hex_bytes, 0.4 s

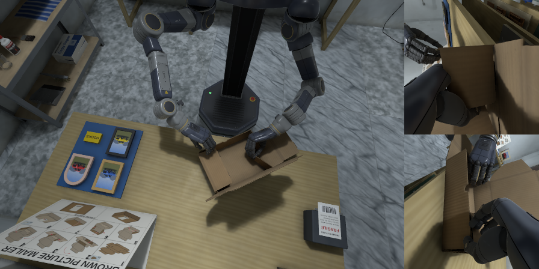R -17 787 269, 8 89 -45, 99 -13 -8, 22, tips 16 40 120, 18 74 122, 3 78 125, -12 72 122, -28 75 109. L 207 834 249, -17 63 -76, 98 1 -21, 0, tips 16 -38 124, 22 -47 124, 4 -52 124, -12 -46 122, -28 -49 109. Base. Camera 1668, -2 92 39, 100 2 0

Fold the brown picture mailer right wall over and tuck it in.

74888C6BB75E80C81FA1B7F57118367FA87D81780080080080080C8007FF8168008007FC81C800800800FFF800800800800800800800800800800800800800800800800800800
